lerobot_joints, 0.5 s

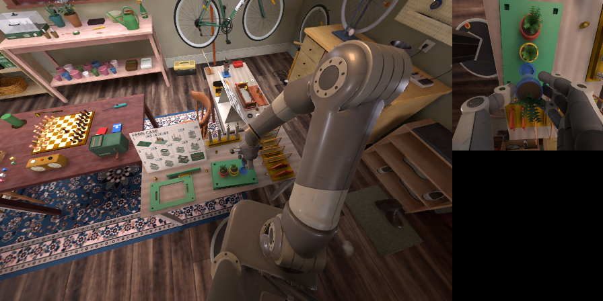R joints -5 31 22 130 -35 27 19, 429 176 171, 1 1 -100, 91 42 2, 49, tips 0 -34 176, 30 29 177, 0 38 179, -30 29 177. Torso joints 892. Base. Head 16 58. Camera 6 175 946, 50 15 -85, 28 -96 0
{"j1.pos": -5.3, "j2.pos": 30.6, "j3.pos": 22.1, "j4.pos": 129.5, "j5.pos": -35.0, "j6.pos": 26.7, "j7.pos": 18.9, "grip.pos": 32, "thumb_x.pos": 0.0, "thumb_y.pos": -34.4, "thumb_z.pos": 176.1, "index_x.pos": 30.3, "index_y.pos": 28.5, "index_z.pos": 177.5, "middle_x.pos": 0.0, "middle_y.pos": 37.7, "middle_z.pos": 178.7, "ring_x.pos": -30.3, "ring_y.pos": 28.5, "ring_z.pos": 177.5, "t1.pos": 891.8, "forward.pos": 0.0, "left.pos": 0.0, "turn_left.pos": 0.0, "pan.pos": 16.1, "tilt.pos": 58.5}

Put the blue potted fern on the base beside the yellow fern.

{"j1.pos": -14.3, "j2.pos": 40.6, "j3.pos": 11.9, "j4.pos": 127.6, "j5.pos": -38.7, "j6.pos": 15.6, "j7.pos": 28.9, "grip.pos": 22, "thumb_x.pos": 0.0, "thumb_y.pos": -28.7, "thumb_z.pos": 175.1, "index_x.pos": 30.3, "index_y.pos": 28.9, "index_z.pos": 177.4, "middle_x.pos": 0.0, "middle_y.pos": 27.1, "middle_z.pos": 176.7, "ring_x.pos": -30.3, "ring_y.pos": 28.9, "ring_z.pos": 177.4, "t1.pos": 892.0, "forward.pos": 0.0, "left.pos": 0.0, "turn_left.pos": 0.0, "pan.pos": 16.0, "tilt.pos": 58.5}
